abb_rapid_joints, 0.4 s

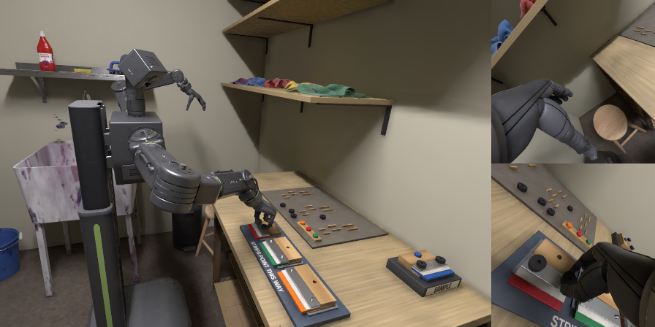R joints 101 88 -120 128 44 -55 66, 437 -356 64, 0 0 -100, 99 -17 0, 10, tips 14 24 104, 13 55 105, 5 38 53, -9 36 47, -18 35 42. L joints 38 119 -15 109 115 -69 10, 378 449 372, 0 0 -100, -100 0 0, 81, tips 13 10 103, 18 -89 104, 3 -90 105, -11 -90 102, -24 -88 86. Torso joints 666. Base. Camera 27 -1065 559, 39 87 -31, 92 -40 6
T_ROB_R: MoveAbsJ [101.2,87.9,-119.6,128.0,43.8,-55.4,66.5], vmax, fine, tool0;
T_ROB_R: g_MoveTo 9.9;
T_ROB_R: Set_thumb [13.7,23.9,104.4];
T_ROB_R: Set_index [13.5,55.3,105.4];
T_ROB_R: Set_middle [5.4,37.5,53.0];
T_ROB_R: Set_ring [-8.6,36.0,46.5];
T_ROB_R: Set_little [-18.4,35.3,42.3];
T_ROB_L: MoveAbsJ [38.3,119.0,-15.2,108.7,114.8,-69.5,9.9], vmax, fine, tool0;
T_ROB_L: g_MoveTo 80.6;
T_ROB_L: Set_thumb [12.6,10.4,103.3];
T_ROB_L: Set_index [17.7,-89.1,104.2];
T_ROB_L: Set_middle [3.4,-89.6,105.2];
T_ROB_L: Set_ring [-10.5,-90.1,102.1];
T_ROB_L: Set_little [-23.6,-87.9,85.7];
Set_torso [666.4];
Set_base [0.0,0.0,0.0];

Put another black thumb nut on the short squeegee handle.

T_ROB_R: MoveAbsJ [101.5,88.4,-119.0,128.4,44.7,-56.0,65.8], vmax, fine, tool0;
T_ROB_R: g_MoveTo 0.0;
T_ROB_R: Set_thumb [14.8,37.8,100.4];
T_ROB_R: Set_index [15.0,42.4,101.4];
T_ROB_R: Set_middle [5.4,37.0,53.6];
T_ROB_R: Set_ring [-8.7,36.2,46.2];
T_ROB_R: Set_little [-18.0,35.3,42.3];
